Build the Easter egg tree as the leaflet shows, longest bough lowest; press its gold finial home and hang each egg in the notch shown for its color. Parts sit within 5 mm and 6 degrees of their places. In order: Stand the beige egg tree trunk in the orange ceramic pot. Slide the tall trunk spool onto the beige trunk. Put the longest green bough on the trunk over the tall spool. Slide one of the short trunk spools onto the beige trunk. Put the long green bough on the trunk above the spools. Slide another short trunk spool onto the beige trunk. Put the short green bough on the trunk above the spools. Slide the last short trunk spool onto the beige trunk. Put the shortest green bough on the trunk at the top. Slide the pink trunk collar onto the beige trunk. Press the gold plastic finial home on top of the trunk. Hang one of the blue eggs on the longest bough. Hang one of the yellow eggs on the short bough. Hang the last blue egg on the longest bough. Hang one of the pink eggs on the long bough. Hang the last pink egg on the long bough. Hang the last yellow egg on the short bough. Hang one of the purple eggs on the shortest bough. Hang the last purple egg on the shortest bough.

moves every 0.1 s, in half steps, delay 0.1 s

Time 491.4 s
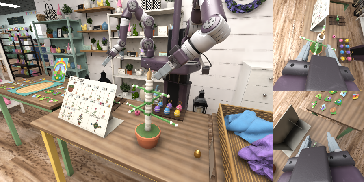C521 R429556525434572481479507597056e490446541 L522536380436569535550502587056e571461416

R529592465500524496500 L502468498502466510500
R533590461502524496500 L504468498502466510500
R535588457502526498500 L504468498500466510500
R537586455502528498500 L504470498500466510500
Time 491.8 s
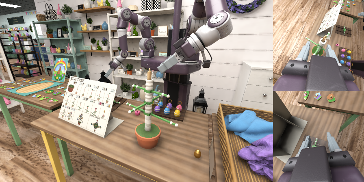C521 R435577517434575494497505600056e477462525 L522529379424563517525504597056e575453423

R539584455502528496500 L506470498500468510500
R541582455502528496500 L506472498498468510500
R539580453502528496500 L506472498498466508500
R537580455502528496500 L508470498498466508500
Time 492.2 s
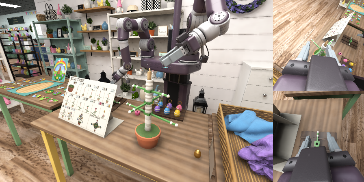C521 R443596507436576511520502598056e477481501 L523523378418557495498506600056e578446431

R535572459500526498500 L508468498498466508500
R531560467500522498500 L508468496498466506500
R523544477500516496500 L508464496496466506500
R512526486500508498500 L510460496496466506500
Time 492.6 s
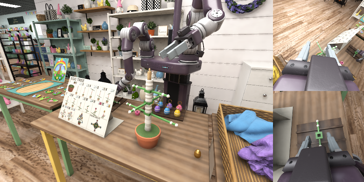C521 R450611499440576525538500592056e484497485 L525517376419552472471507596056e579440442

R506512494 L512458496496464504500
L514456496496464504500
L516454496498466502500
L518452496498466502500
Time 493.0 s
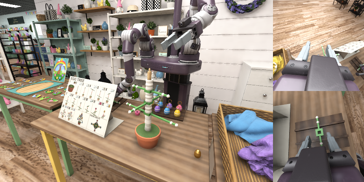C521 R451614497441576526540500592056e486500482 L528507375428548450446507584056e580436455

L524450497498464500500
L528452497498464498500
L536454499500466498500
L544460501504466498500
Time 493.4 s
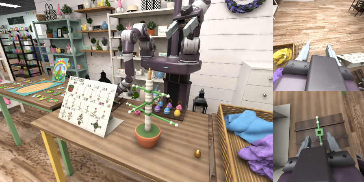C521 R451614497441576526540500592056e486500482 L533497374445547431425508566056e582433468

L550474505506468496500
L556492509508474496500
L566514514512478496500
L574536518514482496500
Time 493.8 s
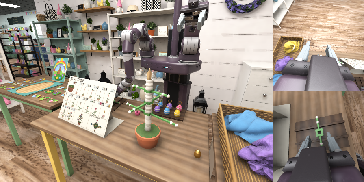C521 R451614497441576526540500592056e486500482 L545493375461552424413506549056e585433478

L575554520516486496500
L575568524518490496500
L565568522518492498500
L554560519516494500500
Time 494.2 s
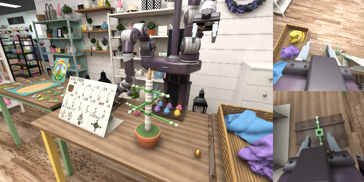C521 R451614497441576526540500592056e486500482 L562505379470562427409503540056e584433480

L538544515510496500500
L526528513506498498500
L512512508
L504504504
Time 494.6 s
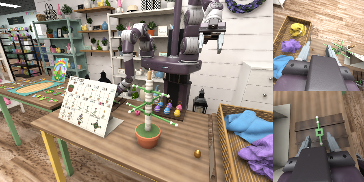C521 R451614497441576526540500592056e486500482 L569514381471566431408500538056e584433476

hold
hold
hold
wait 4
R492512510
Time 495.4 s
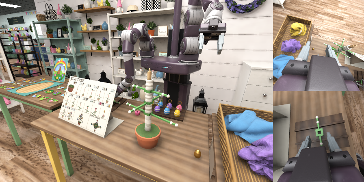C521 R451614497441576526540500592056e486500482 L569514381472567431408500538056e584433476

R480524515
R472534517
R470538517
R476530513
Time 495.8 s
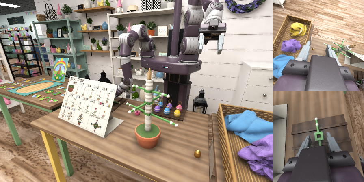C521 R446620500441576526540500592056e481505484 L569514381472567431408500538056e584433476

R484520510
R492510506
R496506504
R498502502
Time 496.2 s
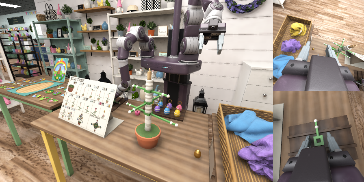C521 R443624502441577526540500592056e477510486 L569514381472567431408500538056e584433476

hold
R500498502
R500498502500500500460
R500498502500500500460
R500500502500500500461
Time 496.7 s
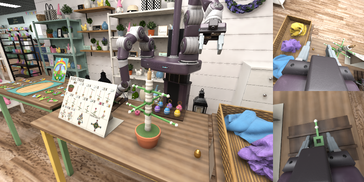C521 R442624502441577526540500592039e477511486 L569514381472567431408500538056e584433476

hold
R502496502
R502478502
R502456498
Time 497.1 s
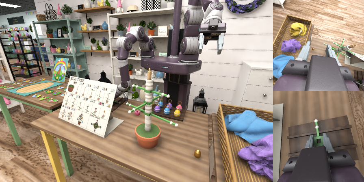C521 R442624502441577526540500592031e477511486 L569514381472567431408500538056e584433476

R504432492500498500500
R509416480500494500500
R517416462500488500500
R525420449502484500500
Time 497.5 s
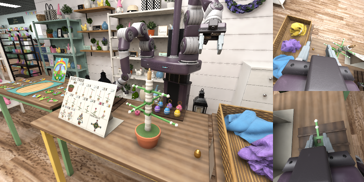C521 R444608498440577523536501593031e479497487 L569514381472567431408500538056e584433476

R530424439502482500500
R532424431502478502500
R534426429502478502500
R534426431500478500500
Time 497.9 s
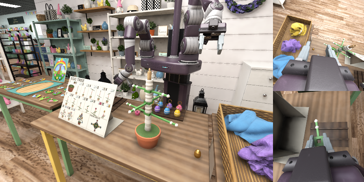C521 R450591484436576514521500598031e491481485 L569514381472567431408500538056e584433476

R536426431500478500500
R538428431500478500500
R538428427500476500500
R536428425500476500500
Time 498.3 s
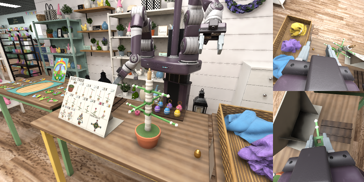C521 R458575468435576503504500600031e501467487 L569514381472567431408500538056e584433476

R536430427500476500500
R534428425500476500500
R532430423500476500500
R530430423500476500500
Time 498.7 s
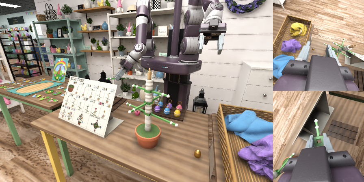C521 R466560451435576491486499599031e509457491 L569514381472567431408500538056e584433476

R530432423498476500500
R530434421498476500500
R532436417498476500500
R534440417498474500500
